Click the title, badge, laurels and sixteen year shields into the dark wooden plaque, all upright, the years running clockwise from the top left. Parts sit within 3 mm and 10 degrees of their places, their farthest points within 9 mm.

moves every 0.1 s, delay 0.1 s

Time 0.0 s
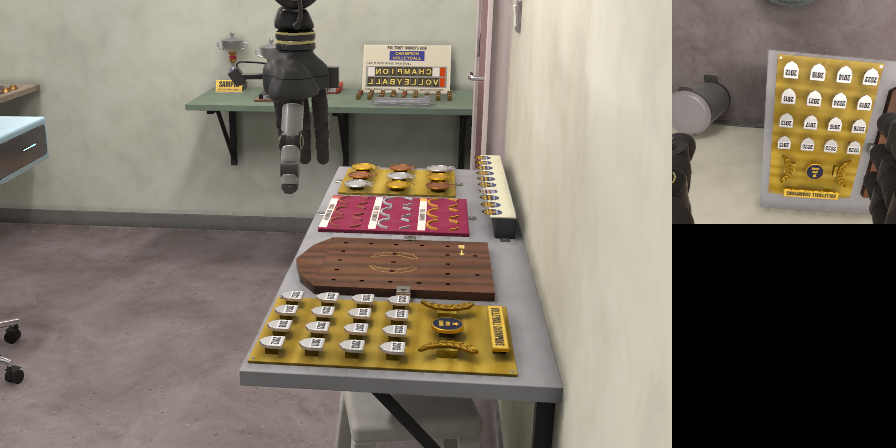C518 R486583580500600500508500600152t500408676i530590678m500590678r470590678e393445572

hold
B504500502
B516500508
B531500515
B544501522
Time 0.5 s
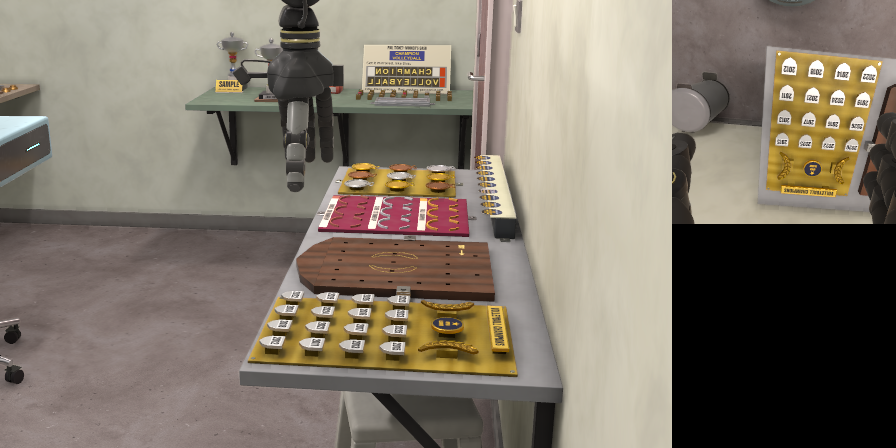C518 R490583582501600500507499600152t500408676i530590678m500590678r470590678e396445572

R502501501 B554501527
B559502530
B559502529
B554501527
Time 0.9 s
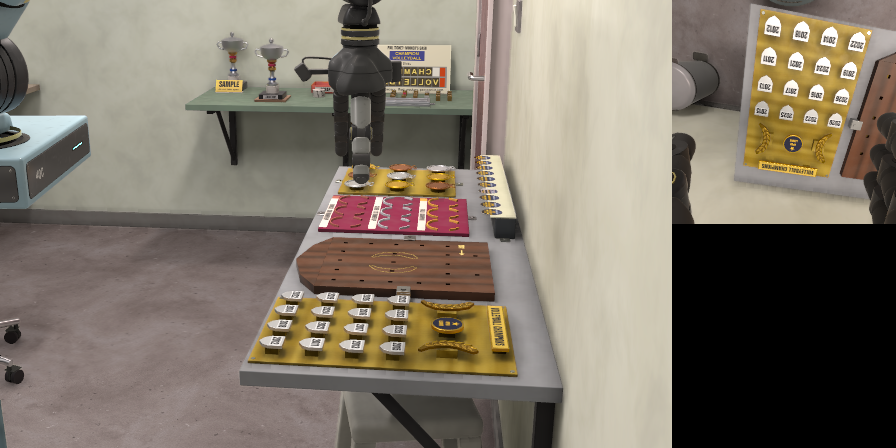C518 R517583597500600500497500600152t500408676i530590678m500590678r470590678e425445579

B546501521
B533501517
R499499499 B518500509
R498499499
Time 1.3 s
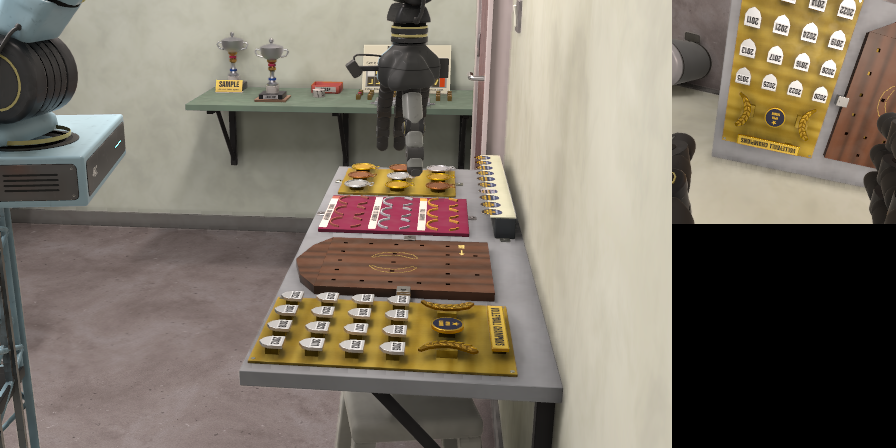C518 R532583606500600500493500600152t500408676i530590678m500590678r470590678e441445584

hold
hold
hold
hold
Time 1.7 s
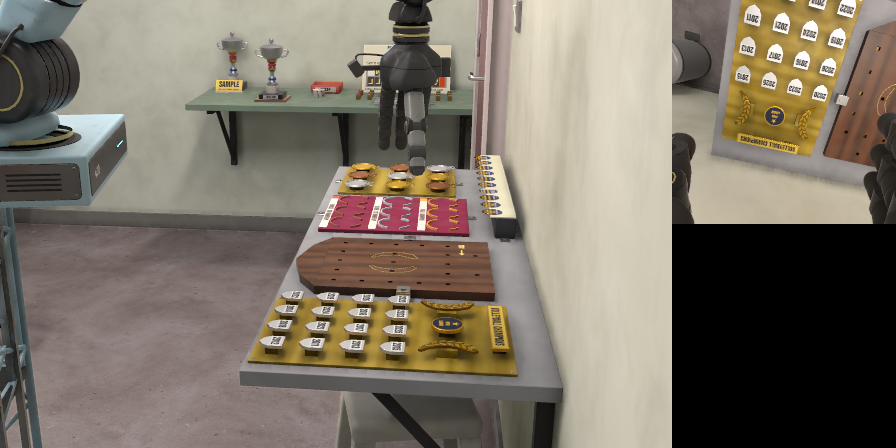C518 R531583605500600500493500600152t500408676i530590678m500590678r470590678e441445584

hold
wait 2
Ri500503499r500503499
Ri500513494r500513494
Ri500520490r500520490
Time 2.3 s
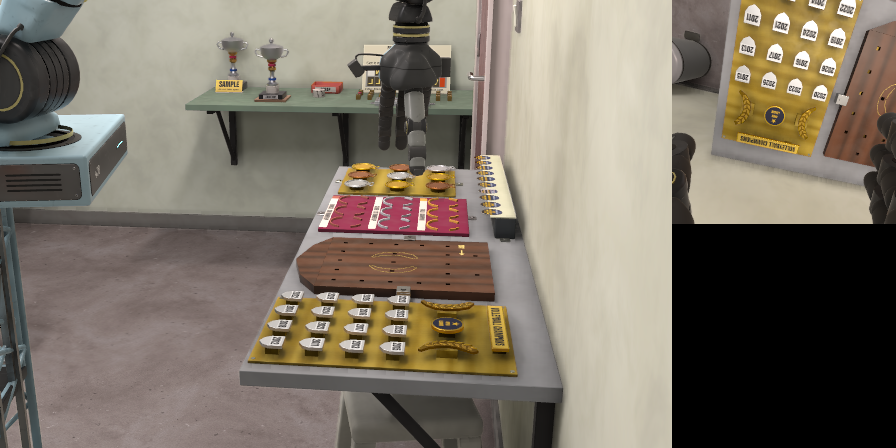C518 R531583605500600500493500600152t500408676i530592678m500590678r470592678e441445584

Ri500528482r500528482
Ri500522485r500522485
Ri500515489r500515489
Ri500507494r500507494
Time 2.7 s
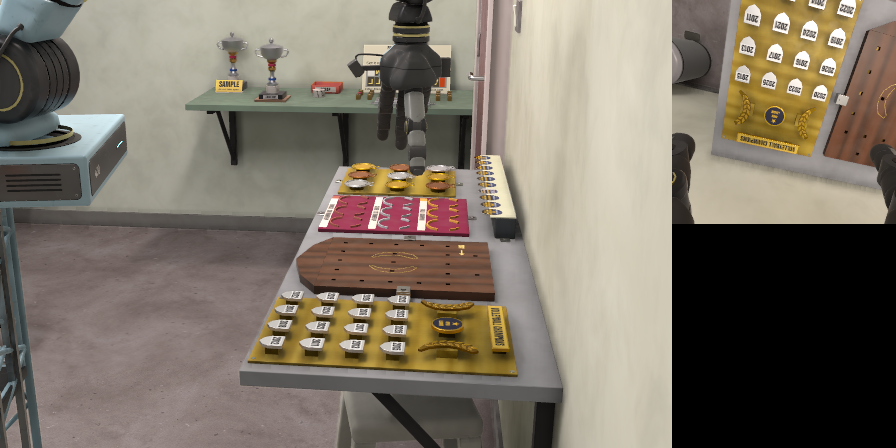C518 R531583605500600500493500600152t500407676i530617663m500590678r470617663e441445584

hold
Ri500501499r500501499
Rt500504500m500496500
R501501500t500507500m500493500
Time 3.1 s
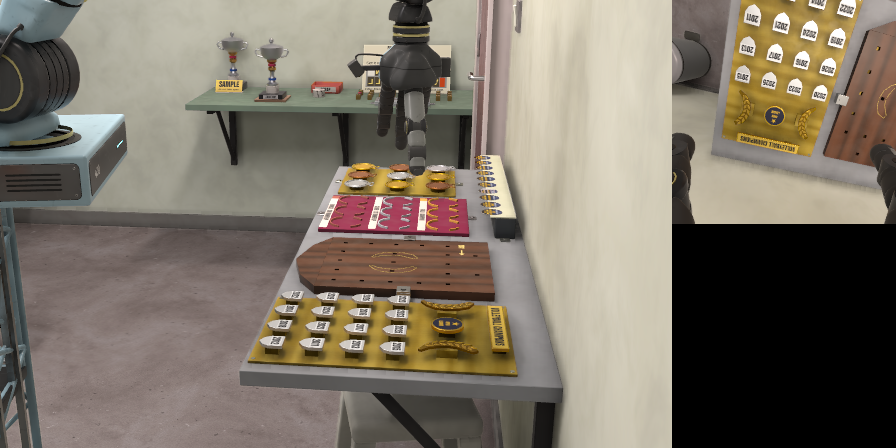C518 R531583605500600500493500600152t500407676i530621660m500590678r470621660e441445584

R502502500500499500500t500510500m500490500
R502504499500497500500t500511500m500490500
R503505499500496500500t500510499m500490499
R504507499500496500500t500508499m500490499
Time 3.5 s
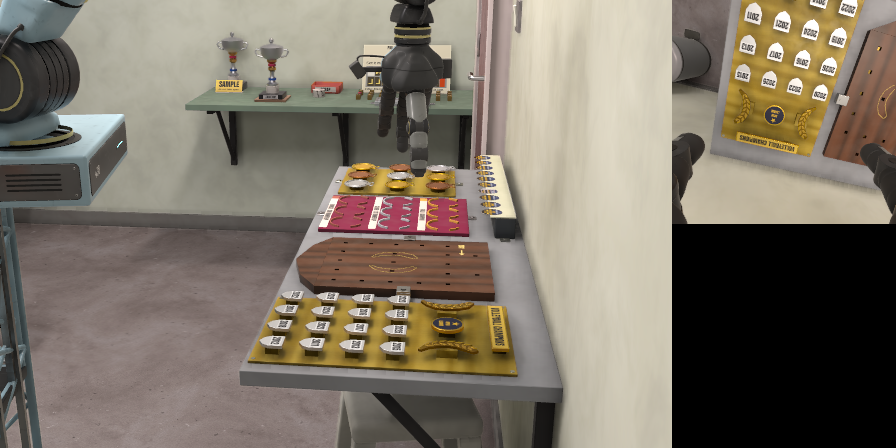C518 R532584605500600500490500600136t500419676i530622659m500578679r470622659e442446583

R506509499501495500500t500507499m500489499
R507510499501494500500t500506500m500489500
R508511498500493500500t500507500m500489500
R509513499500493500500t500507500m500489500
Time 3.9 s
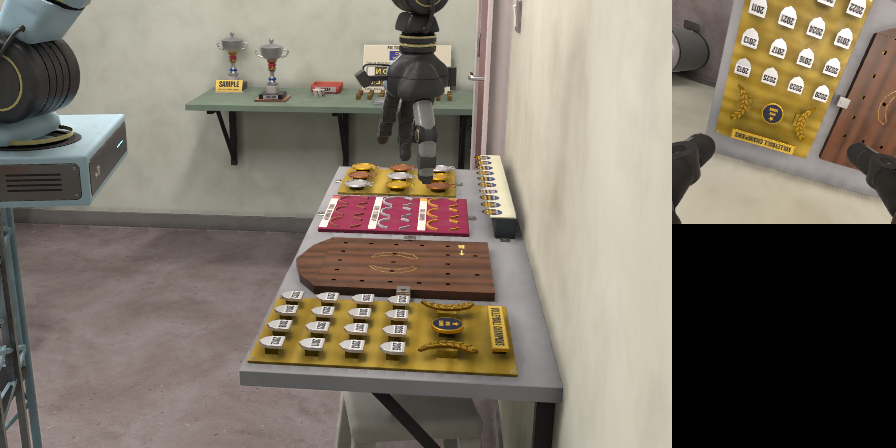C518 R534588605500600501484499599117t500427676i530622659m500566678r470622659e445448582

R510515499500492500500t500508500m500489500
R510516498500491501500t500509500m500488500
R511517498500489501500t500509500m500488498
R513519499501488500500t500509500m500488492
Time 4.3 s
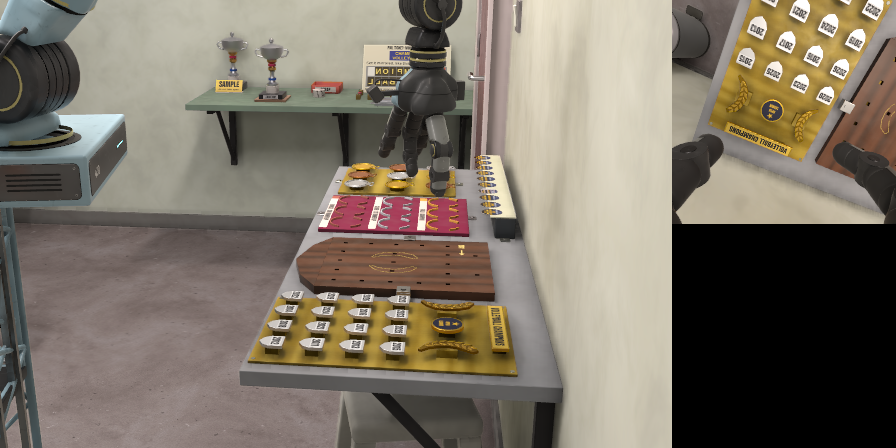C518 R539594604499600501470499595092t500436676i530622659m500551678r470622659e453454579

R513520498501488500500t500509500m500488488
R513521497500488500500t500509500m500489485
R513521497500488500500t500509500m500490490
R513521498501489500500t500510496m500490494
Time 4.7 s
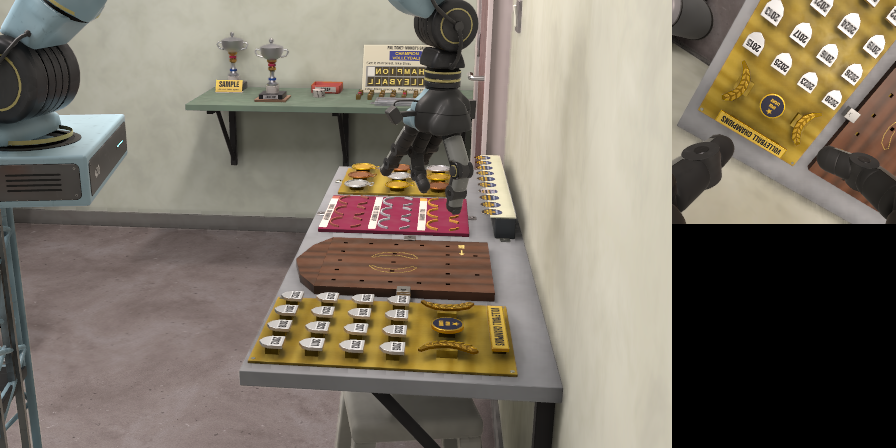C518 R544602604498600501455498589070t500444676i530622659m500537666r470622659e459460576

R513520498501489500500t500511491m500492498
R512521498501488500500t500511486m500494499
R512521498500488500500t500511485
R513521498500488500500t500510489
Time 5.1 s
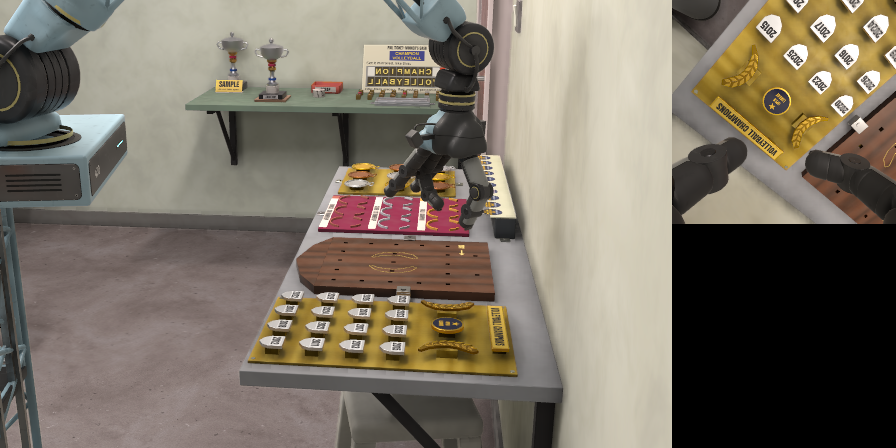C518 R549611603497600502441496580046t500457669i530622659m500527660r470622659e466468573

R513521498501488500500t500509494
R512521498501488500500t500507498
R511521498500488500500t500506501
R512521499500488500500t500497503i500501499m500494498r500501499
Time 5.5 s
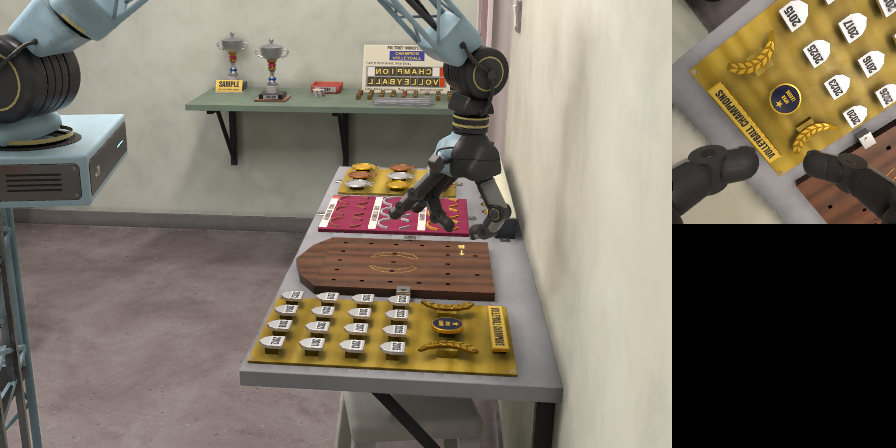C518 R555621602496600502426495567033t500469657i530622659m500526660r470622659e475479570

R512522499501488500500t500502501i500503497m500499500r500503497
R511522497501488500500t500502500m500501500
R511521497500488500500
R511521499500488500500
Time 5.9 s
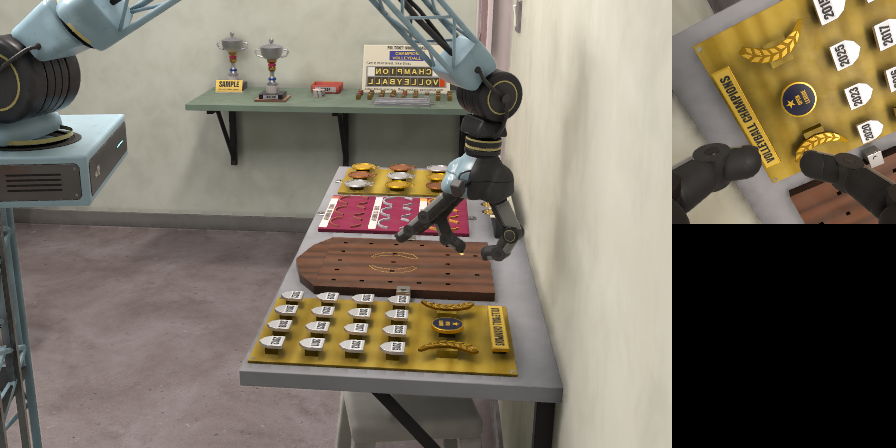C518 R559629601495600502416494554030t500470659i530622659m500524659r470622659e479487568

R511522499501488500500
R510523498501489500500
R509521498500489500500
R508520499500489500500
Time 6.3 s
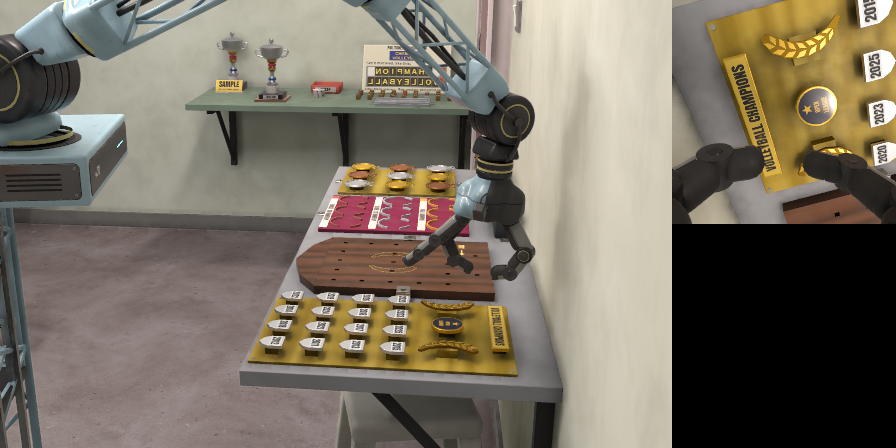C518 R564639600493600502407493537030t500472658i530622659m500525660r470622659e485499566

R506519499501490500500
R506517498501492499500
R505515499500493499500
R503513501500493500500
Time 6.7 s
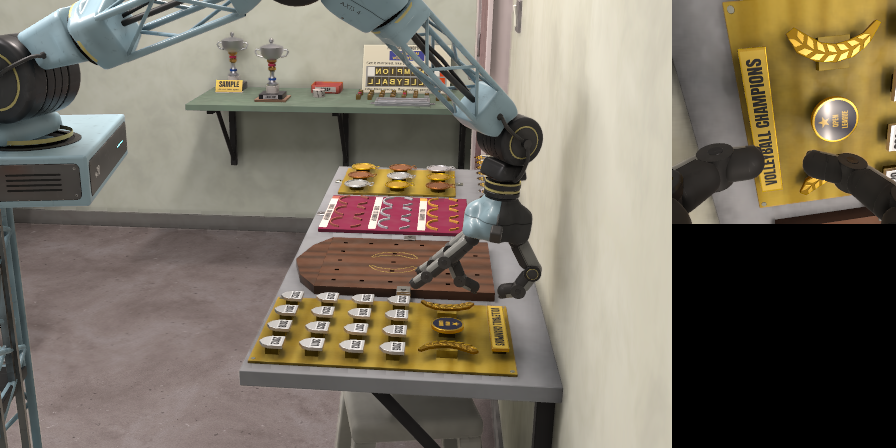C518 R567647600493600502403493524030t500472658i530622659m500525660r470622659e488506565

R502512500500494500500
R502510499500495500500
R501508500500496500500
R501506501500496500500
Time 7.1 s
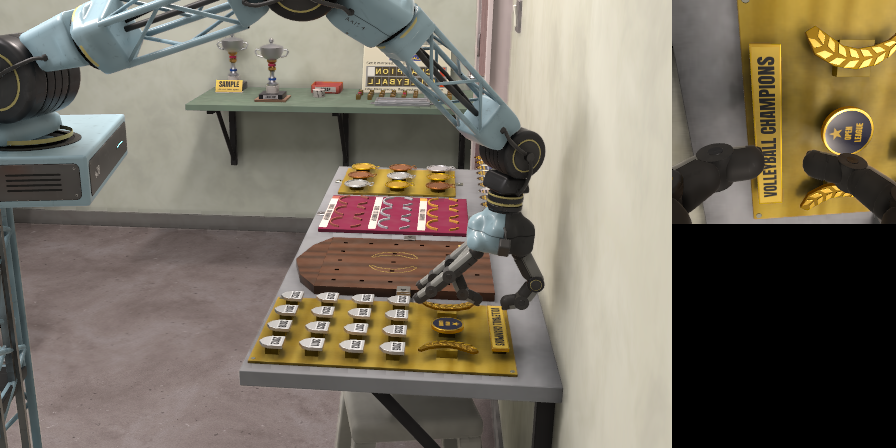C518 R568652600493600501401493515030t500472658i530622659m500525660r470622659e490511565

R500505500
R500503500500498500500
R500502500
hold
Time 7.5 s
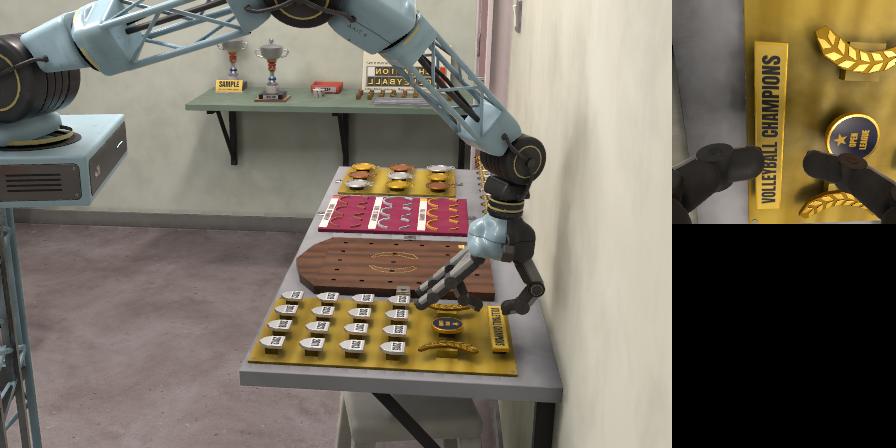C518 R568654600493600501401493512030t500472658i530622659m500525660r470622659e490512565

hold
hold
R501501500
R503502499
R505506499500500499500
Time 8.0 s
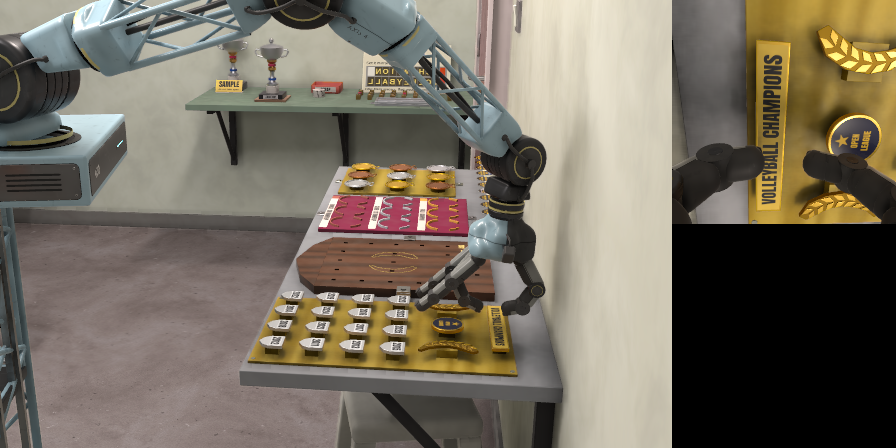C518 R569654600493600501401493511030t500472658i530622659m500525660r470622659e490512565

R506509499
R505511499500501499500
R503512500500501499500
R501510500
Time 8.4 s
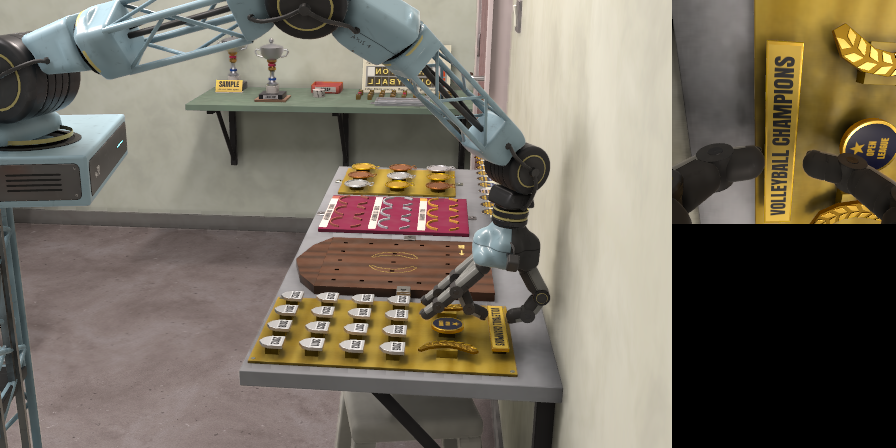C518 R571658600494600501401494512030t500472658i530622659m500525660r470622659e492516566

R500506500
hold
R500500500
Rt500501500i500503498m500499501r500503498
Rt500505500m500495501
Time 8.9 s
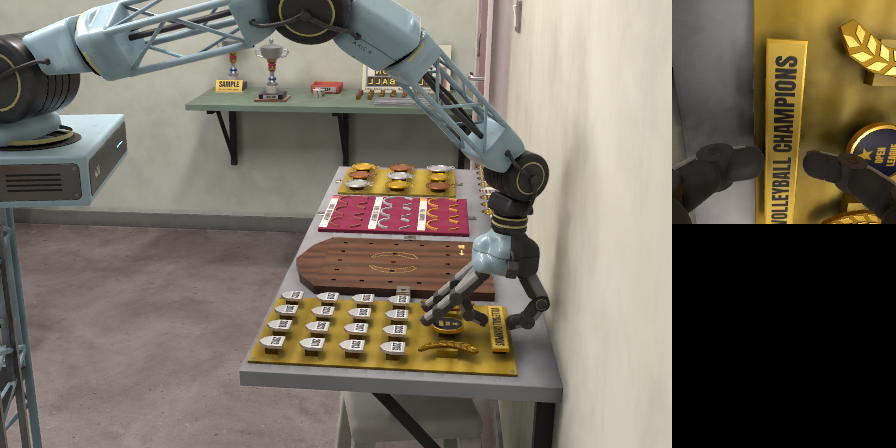C518 R571661600494600501401494512030t500472658i530622659m500525660r470622659e492518566

Rm500495500
Rm500494500
Rt500503500m500494500
Rt500498500m500498500
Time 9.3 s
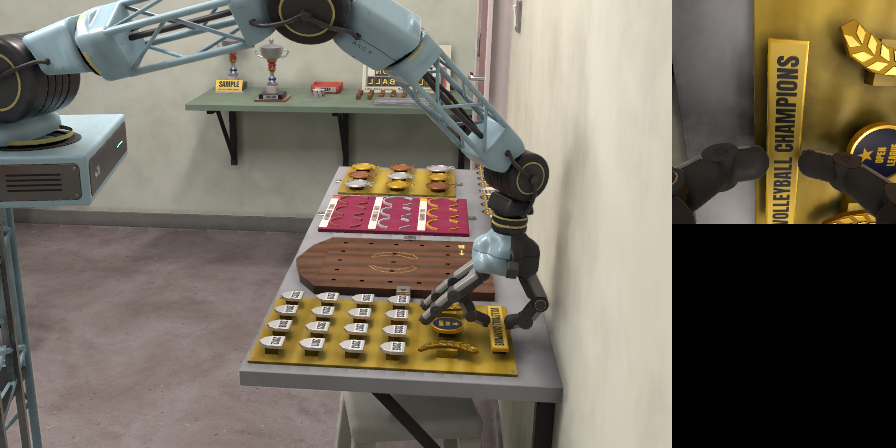C518 R571661600494600501401494512021t500476658i530624657m500521661r470624657e492517566

Rt500500499i500499501m500497498r500499501
Rt500502497i500493506m500495496r500493506
Rt500503498
R500497500t500504498i500492506m500494497r500492506
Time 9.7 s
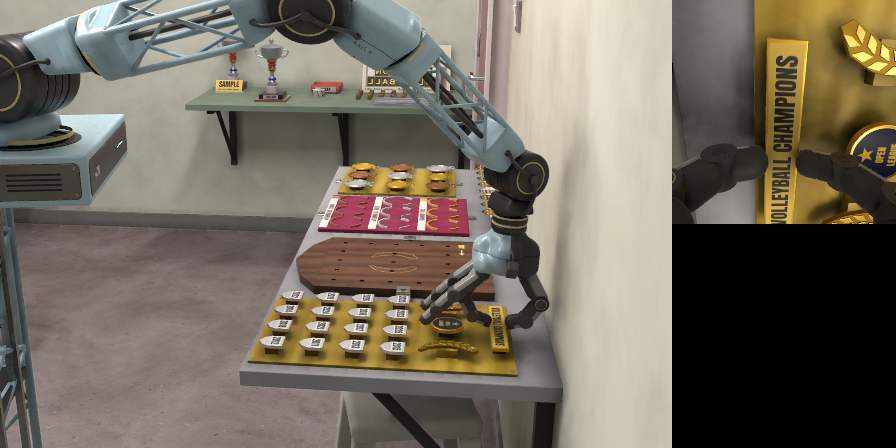C518 R571661600494600501401494512021t500475658i530623658m500519660r470623658e492517566

R500494500i500492506m500494498r500492506
R500488502i500492506r500492506
R500485505i500492505r500492505
R501484515i500492505r500492505
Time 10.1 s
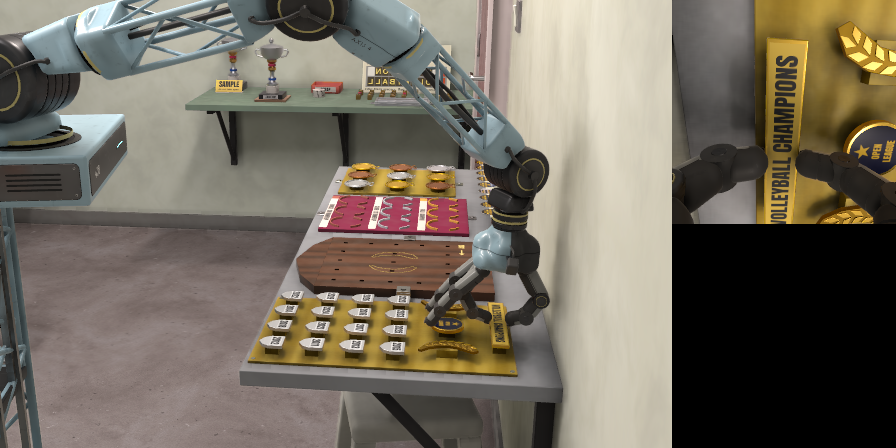C518 R571658600494600501401494512021t500475658i530613666m500519660r470613666e492516566

R501487526i500492505r500492505
R502490536i500492505r500492505
R502492542i500492505r500492504
R503494548
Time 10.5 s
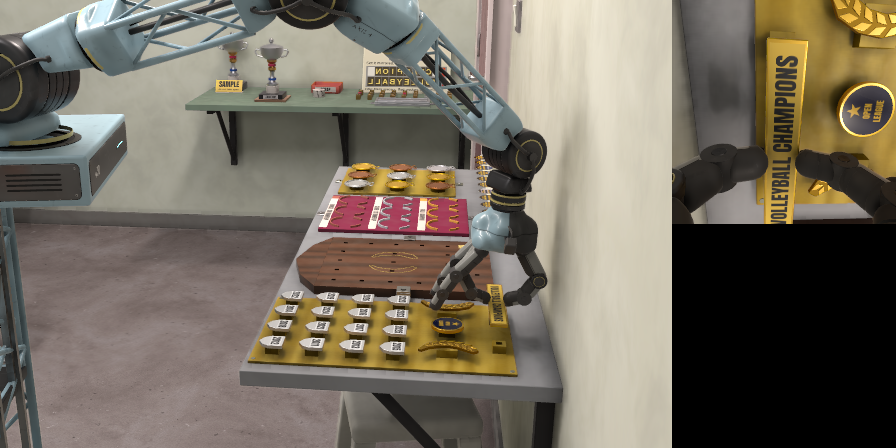C518 R572652612494600501401494512021t500475658i530603673m500519660r470603673e493512574

R503495552
R503496554
R503497554
R503498554
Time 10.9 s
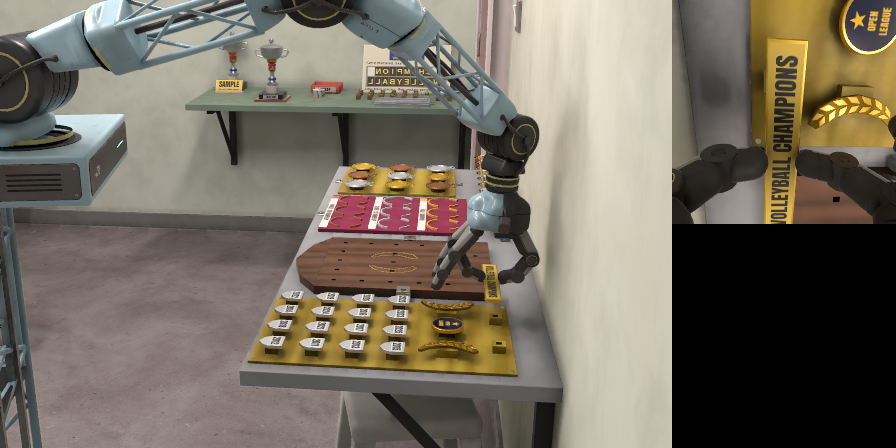C518 R572651631494600501401494512021t500475658i530598675m500519660r470598674e494514584

R503500555
R503501554
R503502553
R503502550
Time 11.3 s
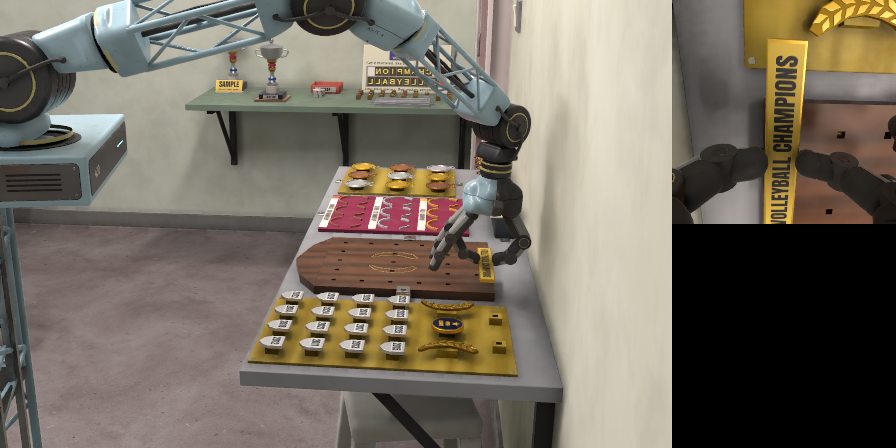C518 R573650654494600501401494512021t500475658i530598675m500519660r470598674e496518600

R502504546
R502505539
R502506533
R502508524
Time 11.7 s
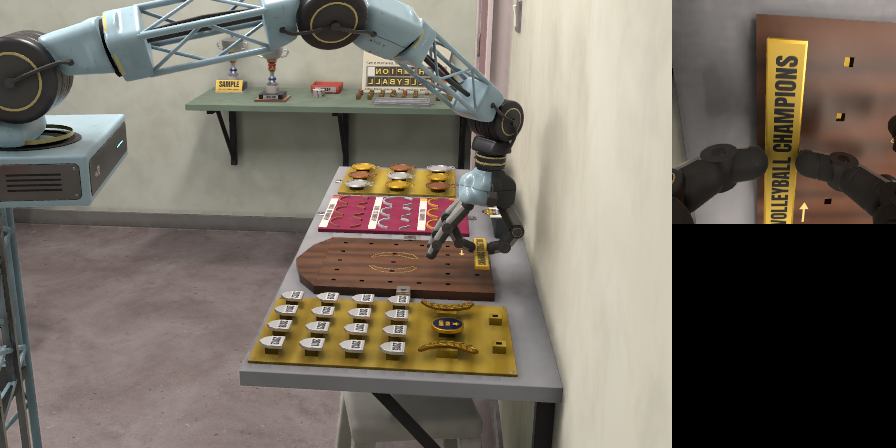C518 R574652675494600501401494512021t500475658i530598675m500519660r470598674e497527616

R501510515
R500510507
R500507502501499500500
hold
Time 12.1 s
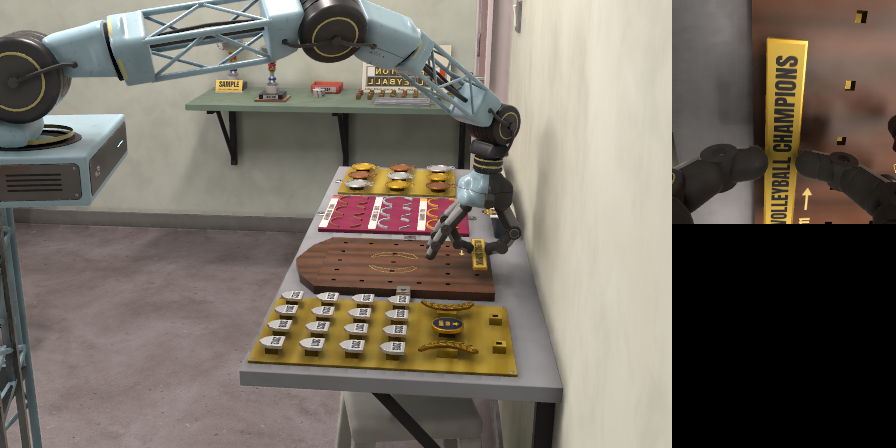C518 R574656681494600501401494512021t500475658i530598675m500519660r470598674e497532620

hold
hold
hold
R498501500499500500500
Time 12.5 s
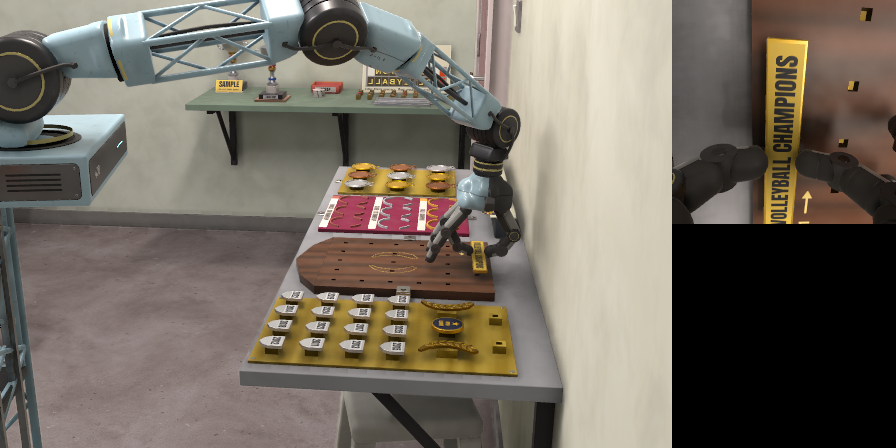C518 R574657681494600501401494511021t500475658i530598675m500519660r470598674e497532619

R497503501
R498506501
R499508500
R500507499
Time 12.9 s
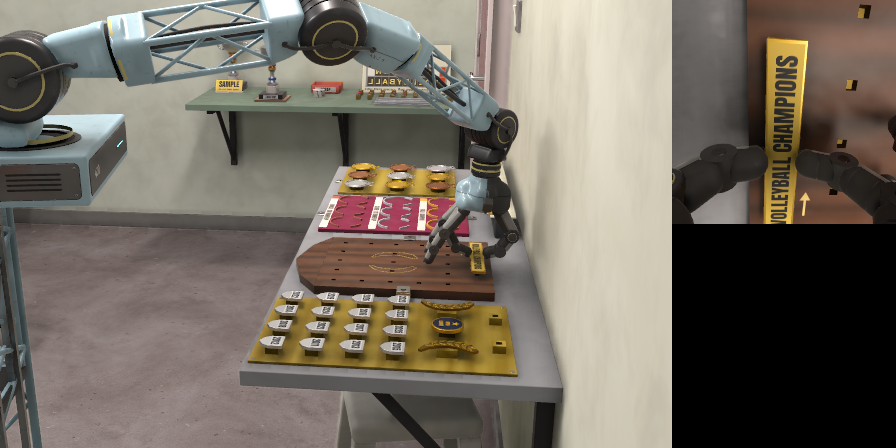C518 R574659681494600500401494511021t500475658i530598675m500519660r470598674e497533620

R500503500
R500501500
hold
hold
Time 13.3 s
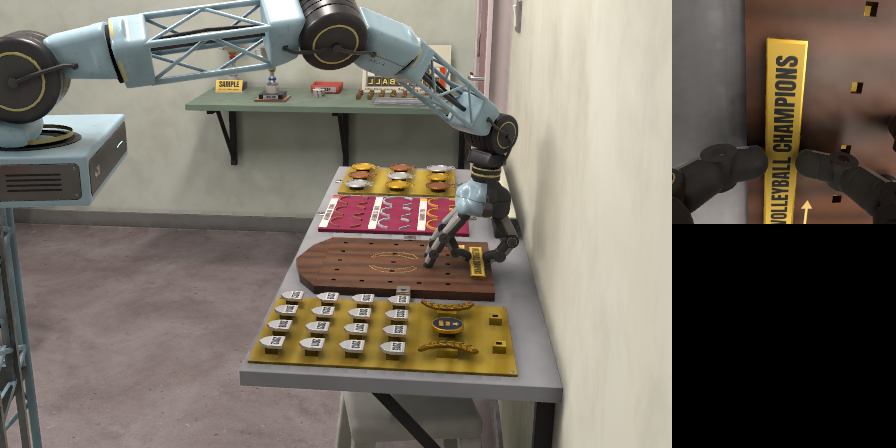C518 R574660681493600500401493511021t500475658i530598675m500519660r470598674e497534621

hold
Rt500502499m500497498
Rt500501500m500499500
Rt500499500m500501500
hold
Rt500498500m500502500
Rt500498500m500502500
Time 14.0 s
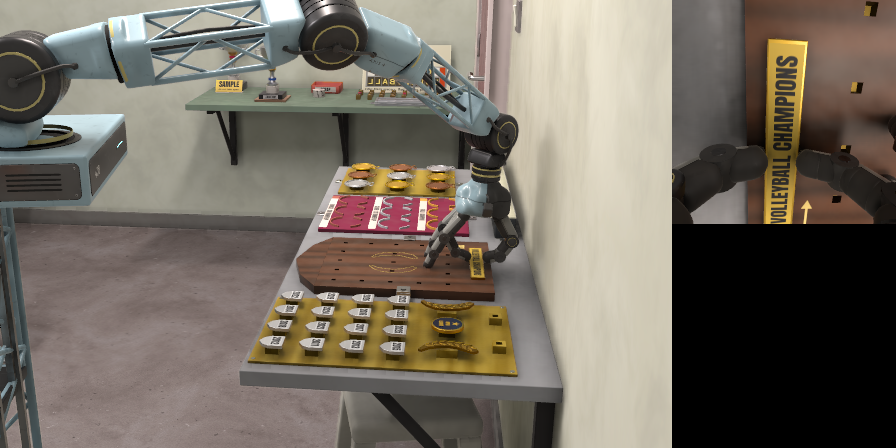C518 R574660681493600500401493511025t500473658i530598675m500521660r470598674e497534621

Rm500502500
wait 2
R500498500500500499500
R501497500t500505500i500526482m500496500r500527482
R501497499t500507500m500494500
R500498500i500522484r500522485
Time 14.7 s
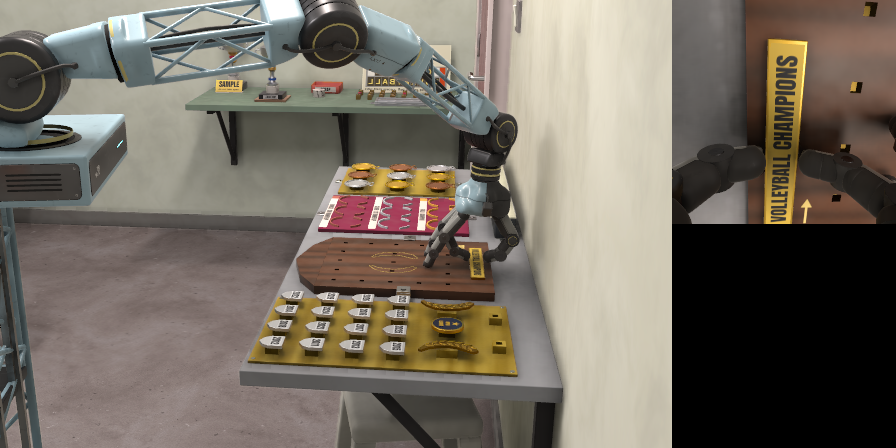C518 R574659681494600500401494511023t500475658i530610668m500521661r470611667e497533620

R500498500m500495500
Rt500503500
R500500500t500503500
R500502500t500504500
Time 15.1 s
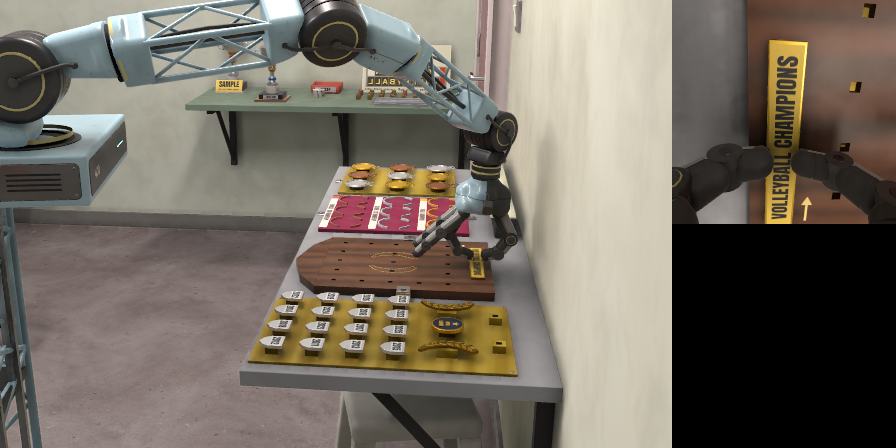C518 R574659681494600500401494511012t500480658i530624657m500515661r470625657e497533620

R500503500t500500499i500499501m500498499r500499501
R500505500i500498502r500498501
R500508499t500500499i500500499m500499500r500499500
R500512500t500501500i500499500m500499500r500499500
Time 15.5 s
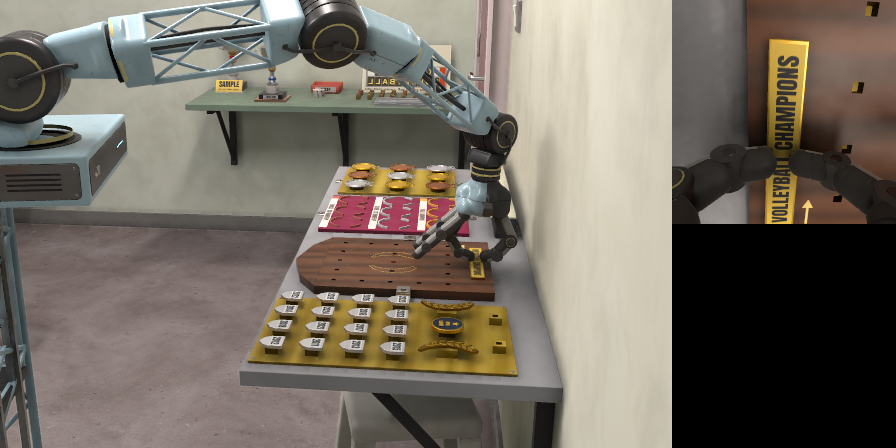C518 R574660681494600500401494511009t500482658i530624658m500514660r470624658e497533621

R499516500r500499501
R499519500i500501499
R498522500
R498523500500500501500m500498502r500498502
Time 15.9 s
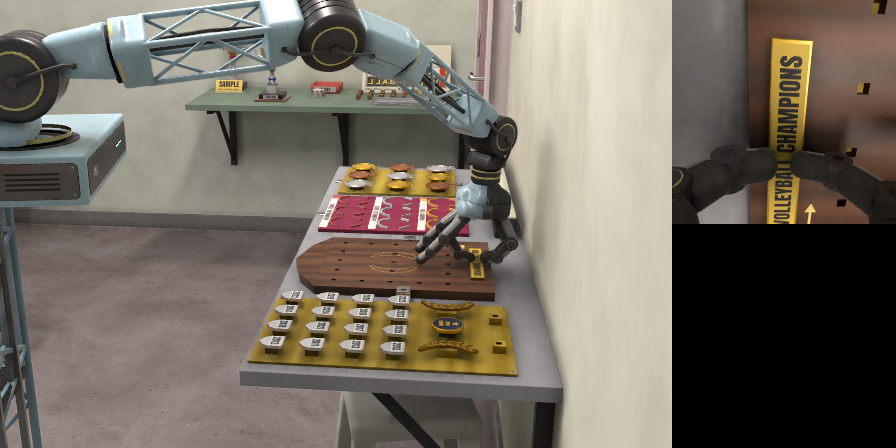C518 R574661681495600501401495512009t500483655i530618663m500515658r470622659e497535621

hold
hold
hold
R497519500t500497504i500505496m500499503
R497515500t500489506m500507505r500502499
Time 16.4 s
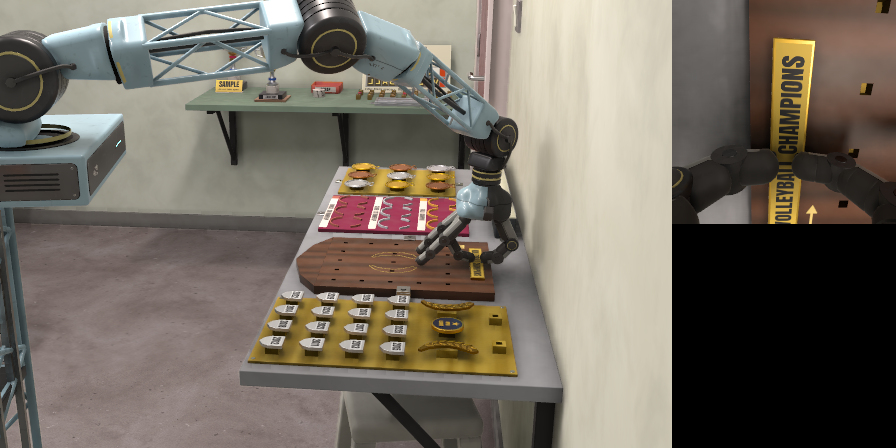C518 R575662681495600501401495512009t500484654i530619662m500516657r470621660e498536621

R497508500t500482507m500517506r500503497
R497499499i500504496m500521507r500503497
R497491495500503500500t500478508m500524507r500503497
R496486489500507500500t500477506i500503497m500515503
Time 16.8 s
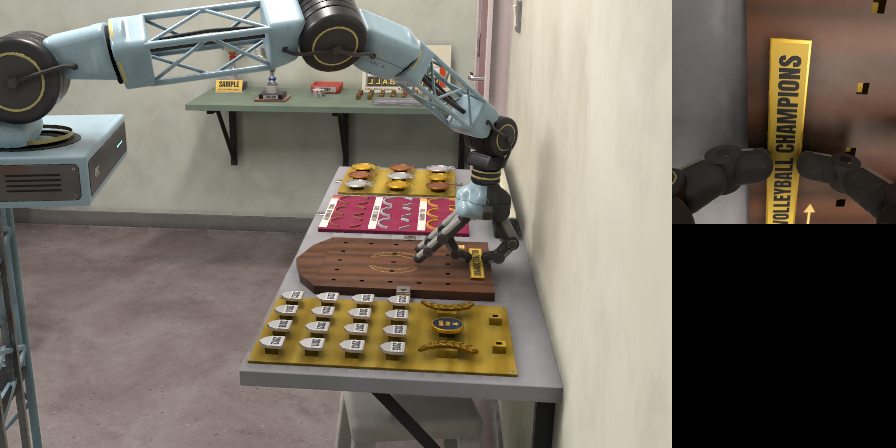C518 R574661681495600501401494511026t500476656i530622660m500526660r470620661e497534620

R494485481500512500500t500490502i500505496m500504500e499477483
R491489475500515501500t500498500m500499500e498477477
R490494470500517501500i500503497r500504496
R489495466500519501500m500498500r500504496
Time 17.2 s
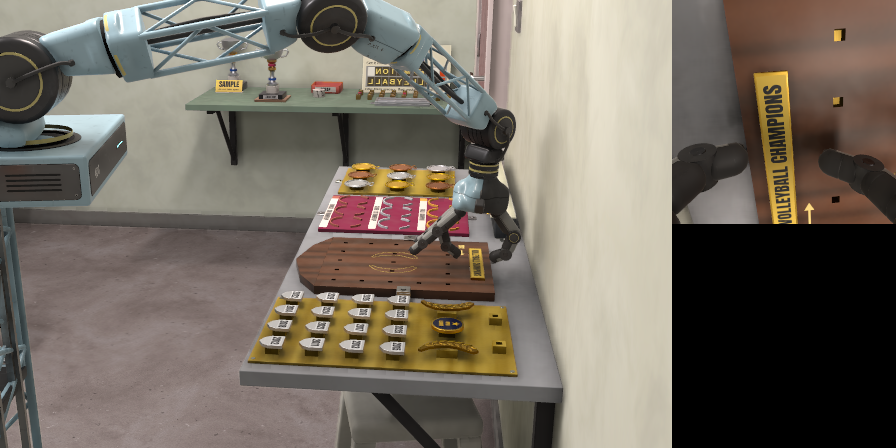C518 R572656674495600502404495527057t500459661i530624658m500539663r470622660e497525614

R489496465501520500500
R489497465501519500500r500503497
R489498465500519501500
R488498466500519501500
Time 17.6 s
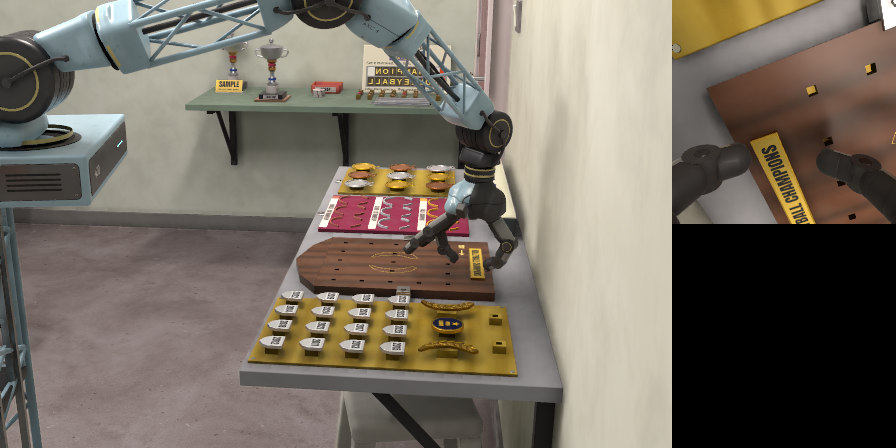C518 R567654660496600504415494552053t500461661i530625657m500537663r470622660e495514604

R488498466500519501500
R488499465500519501500r500503497
R489500465500519500500
R489500465500519500500
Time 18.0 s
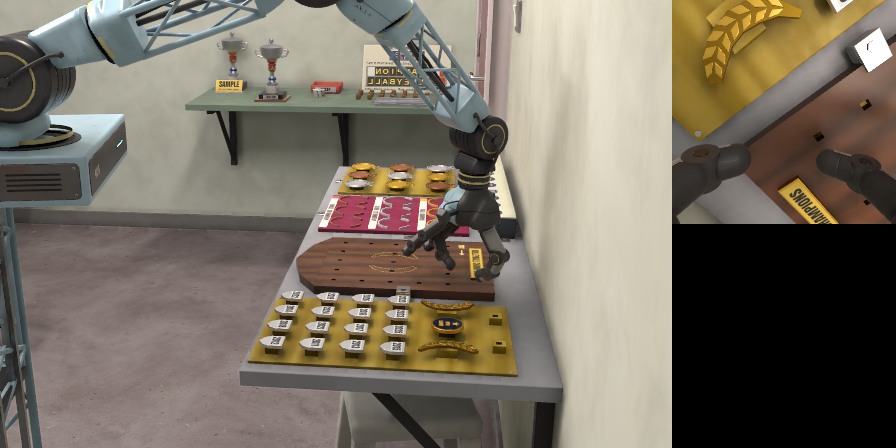C518 R562654643496600506436493577053t500461661i530625657m500537663r470621661e492504595

R488500465501519501500r500503497
R489501466501519501500
R489502465500519501500
R488501466500519500500r500503497
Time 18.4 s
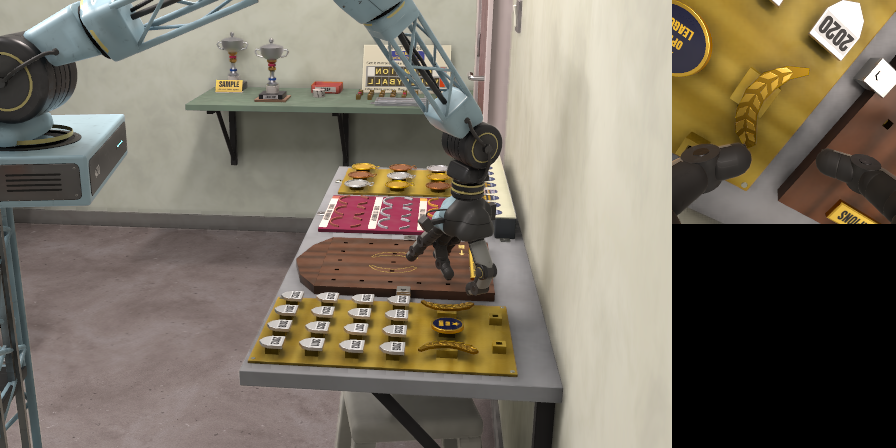C518 R558654630498600507457492590053t500461661i530625657m500537663r470619662e490500589

R488501465500519500500
R488503466500518500500r500503497
R490504468500518501500r500507494
R490504470500517501500
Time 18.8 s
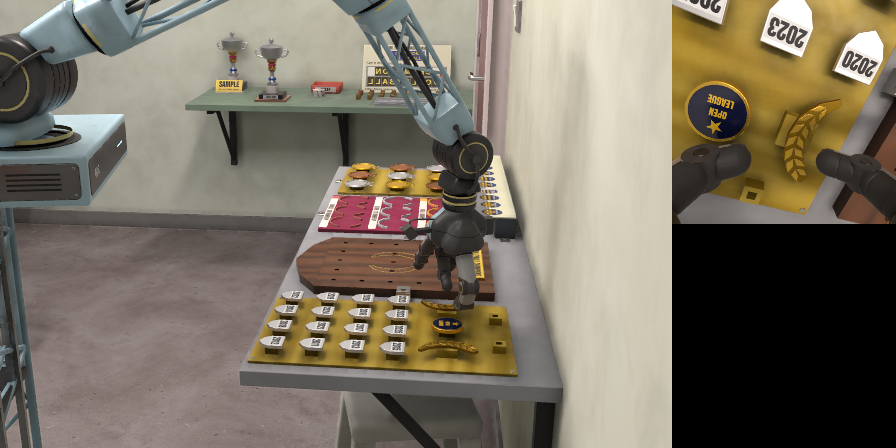C518 R553655614500600508487492599053t500461661i530625657m500537663r470617663e486495582

R492505475500514500500
R493506479500512500500
R495507485500509500500
R496508490500507500500
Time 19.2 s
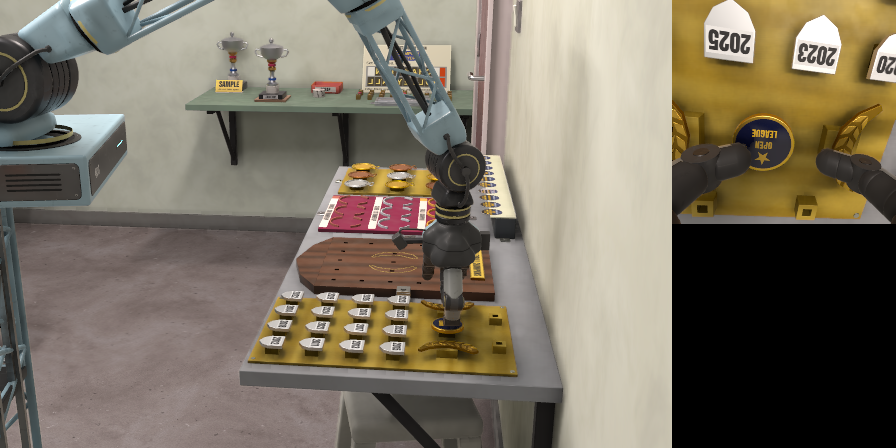C518 R550657605501600508506492600053t500461661i530625657m500537663r470624657e486494579

R498509495
R499508499
R500504500
hold
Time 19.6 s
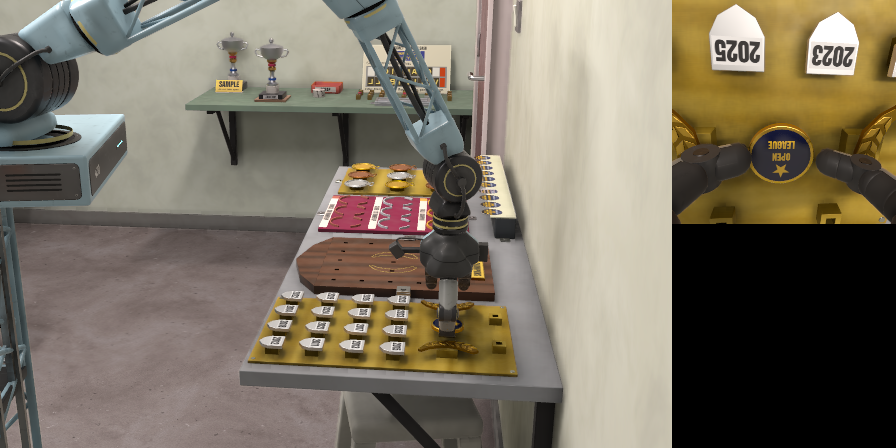C518 R549660602502600508512492599053t500461661i530625657m500537663r470625657e486495579

hold
hold
R500500500t500501500
R500498500
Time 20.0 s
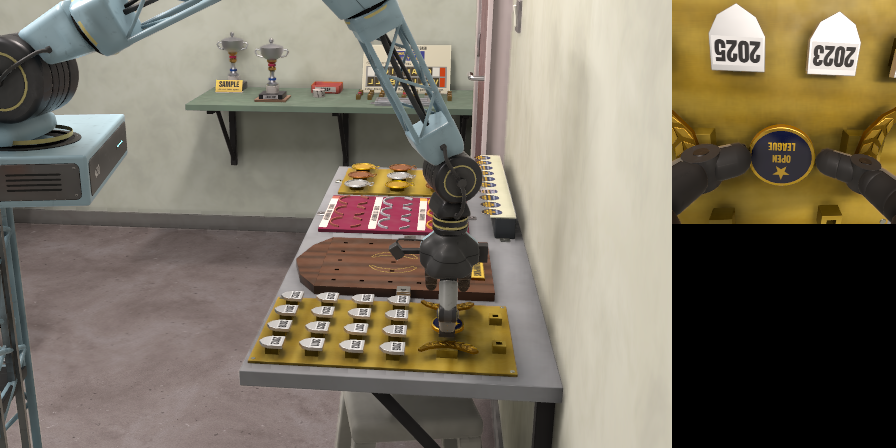C518 R550660602502600508512492599053t500461661i530625657m500537663r470625657e486495579

R500495500
R501493500500500501500
R502495500
R503498500
